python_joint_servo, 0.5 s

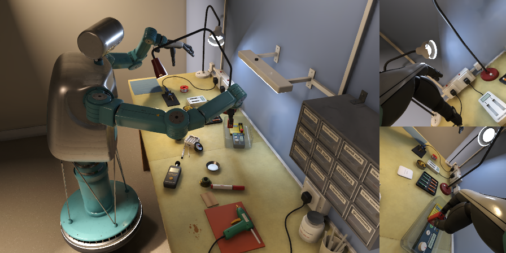R joints 95 31 -64 56 97 -75 -53, 684 -200 120, 8 -3 -100, 31 95 0, 4, tips 15 33 124, 16 60 125, 7 45 63. L joints 71 45 -25 129 38 -99 44, 572 249 254, 39 0 -92, -92 0 -39, 96, tips 15 12 123, 21 -106 124, 4 -106 125. Torso joints 166. Camera 177 -1290 910, 22 79 -57, 96 -27 0
right.servo_j([1.665, 0.539, -1.121, 0.977, 1.694, -1.308, -0.925])
right.gripper.move(0.004)
right.move_thumb(0.015, 0.033, 0.124)
right.move_index(0.016, 0.060, 0.125)
right.move_middle(0.007, 0.045, 0.063)
left.servo_j([1.238, 0.783, -0.442, 2.257, 0.662, -1.734, 0.762])
left.gripper.move(0.096)
left.move_thumb(0.015, 0.012, 0.123)
left.move_index(0.021, -0.106, 0.124)
left.move_middle(0.004, -0.106, 0.125)
torso.move(0.166)

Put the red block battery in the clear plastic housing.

right.servo_j([1.607, 0.544, -1.113, 0.983, 1.684, -1.261, -0.953])
right.gripper.move(0.000)
right.move_thumb(0.016, 0.047, 0.119)
right.move_index(0.018, 0.047, 0.120)
